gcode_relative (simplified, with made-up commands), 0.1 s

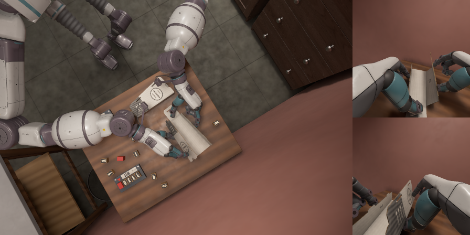R 852 -300 52, 59 27 -76, 80 -29 52, 53, tips 21 8 153, 21 108 155, 9 54 93. L 808 -192 27, 23 -63 -74, -97 -16 -16, 59, tips 26 -4 154, 21 -113 155, 8 -54 93. Base. Camera 819 -267 1002, -5 6 -100, 82 57 0

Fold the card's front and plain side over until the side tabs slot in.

T1 G91 G1 X2.0 Y5.7 Z1.4 A-1.5 B0.0 C2.8 S53.3
T2 G91 G1 X0.6 Y-0.8 Z-0.5 A0.2 B0.2 C-1.6 S60.1
